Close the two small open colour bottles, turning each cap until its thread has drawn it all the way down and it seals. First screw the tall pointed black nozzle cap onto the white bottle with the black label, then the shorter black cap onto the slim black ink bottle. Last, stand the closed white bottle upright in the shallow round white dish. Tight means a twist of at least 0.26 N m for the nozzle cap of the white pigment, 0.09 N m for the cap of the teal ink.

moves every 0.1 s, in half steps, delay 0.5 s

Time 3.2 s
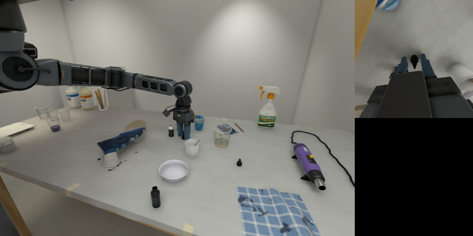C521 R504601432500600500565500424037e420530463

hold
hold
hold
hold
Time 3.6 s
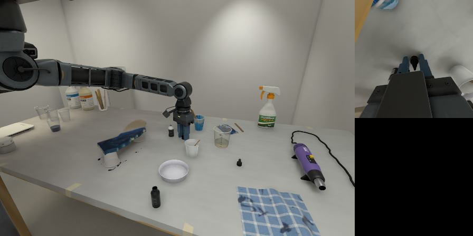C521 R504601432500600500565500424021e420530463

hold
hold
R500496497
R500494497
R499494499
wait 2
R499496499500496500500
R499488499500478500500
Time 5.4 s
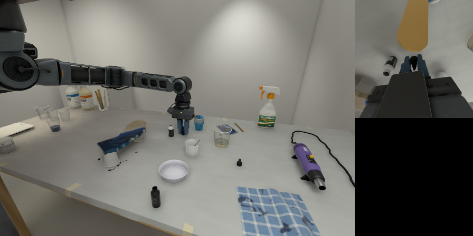C521 R503592432500600500597500475020e420528464

R496452499499398501500e497490503
R494452500499398501500e497490503
R492452500499396501500e497490503
R490454501500398503500e497470506
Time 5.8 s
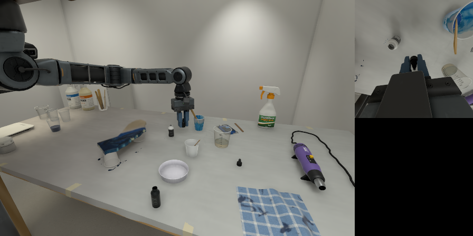C521 R503583432500600500586500551020e419526464

R487454501501398501500e494454508
R483458503500400500500e487464510
R476482504499400501500e477492511
R470508507499398501500e472514511
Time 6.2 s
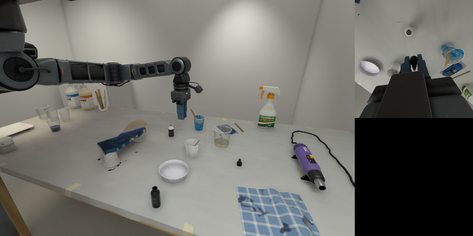C521 R502572432500600499525501597020e419524465

R473524504499398501500e476530507
R479534504499398501500
R483540503500398503500
R486540503501400501500
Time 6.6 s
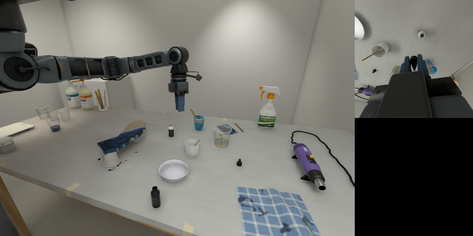C521 R499564433500600500450500587020e416517467

R486540500500398500500e484542498
R489538500500404500500e483546497
R493530501500426500500
R494518500500450500500
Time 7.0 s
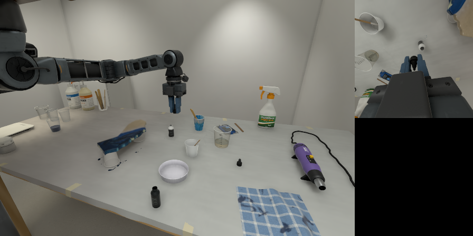C521 R494570434500600499403500526020e411524468

R497506500500474500500
R499500499
hold
hold
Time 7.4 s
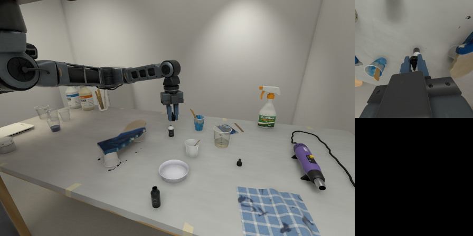C521 R491580435500600500411500454020e408532468

R490500510
R483504520
R486508517
R493508507
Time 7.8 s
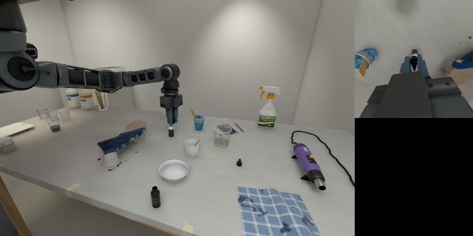C521 R491582435500600500420500440020e408534467

R499506499
R500504497
R501504496
R501504496
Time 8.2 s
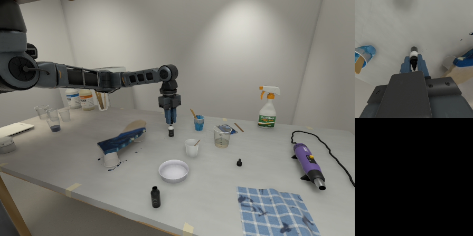C521 R488583438500600500420500440020e404534468

R500506497
R497508500
hold
hold
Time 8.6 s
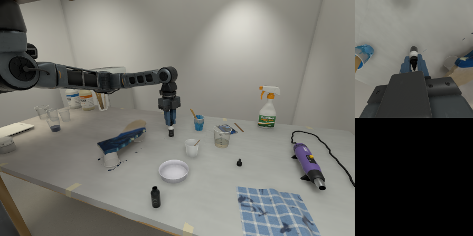C521 R488585438500600500420500440020e404535468

R499504499500520500500
R499506499500546500500
R499506499500572500500
R500506497501592499500
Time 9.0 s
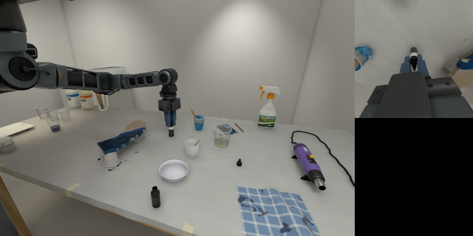C521 R488587438500600500420500440020e404536468

R500506497501600499500
R500506497501600499500
R497506497500600500500e500490503
R497506497499600499500
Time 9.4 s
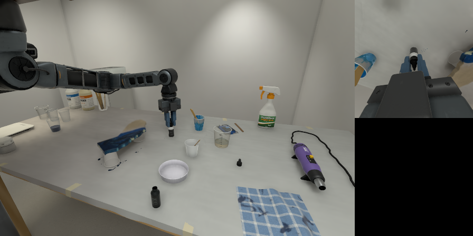C521 R488587438500600500405500468020e404534469

R499506496499604499500
R499506496500602500500
R499506496500602500500
R497506497499602499500
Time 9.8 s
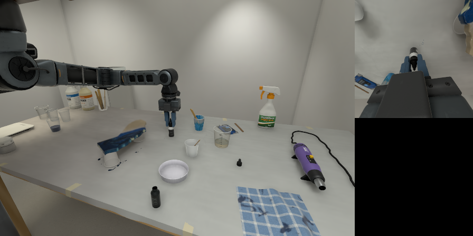C521 R488587438500600500409499542020e405529470

R497506497499602499500
R497506497500600500500
R497506497500602500500
R497506497500604500500e500498500
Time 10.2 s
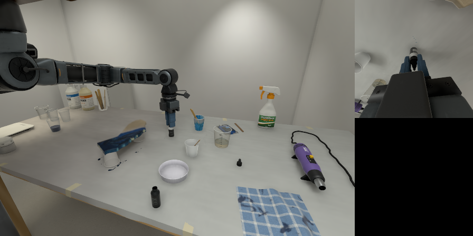C521 R488587438500600501464499593020e405525470

R497506497500602500500
R497506497500602500500
R497506497500602500500
R497506497500602500500
